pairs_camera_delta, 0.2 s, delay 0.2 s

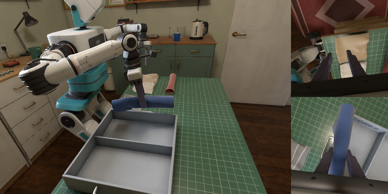R -9 22 695, 22 84 49, 4 50 -87, 40. L -23 -261 1251, 0 95 32, 97 7 -22, 45. Base. Camera 508, -5 -86 -50

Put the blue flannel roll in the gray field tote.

R: position x=-21 y=+30 z=-15 rotation rx=+0.8 ry=+11.6 rz=+6.5 grip=-5 | L: position x=+0 y=+0 z=+0 | base forward=+0 left=+0 turn_left=+0.0
